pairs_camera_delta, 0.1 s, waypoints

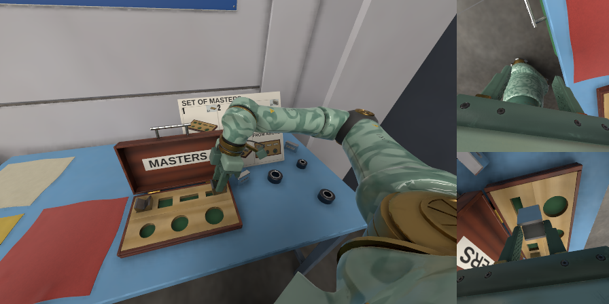R -30 90 457, -29 80 52, 26 59 -76, 36. L -403 302 184, 0 78 63, 36 -59 73, 70. Base. Head -38 38. Camera 1260, 0 -79 -62

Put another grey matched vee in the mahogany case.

R: position x=-65 y=+10 z=-6 rotation rx=-0.3 ry=-0.2 rz=+1.3 grip=-10 | L: position x=+0 y=+0 z=+0 rotation rx=+0.4 ry=-0.5 rz=-0.2 | base forward=+0 left=+0 turn_left=+0.0 | head pan=+0.4 tilt=+0.0
